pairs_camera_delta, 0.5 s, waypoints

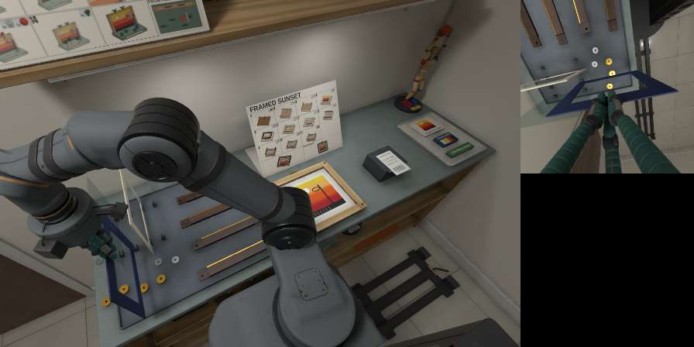R -362 189 598, -1 63 77, 83 43 -35, 7. Base. Head -26 50. Camera 826, 0 -64 -77

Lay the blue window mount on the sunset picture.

position x=+56 y=+35 z=-32 rotation rx=+0.0 ry=+3.0 rz=+2.7 grip=-7 | base forward=+0 left=+0 turn_left=+0.0 | head pan=+0.1 tilt=+0.0
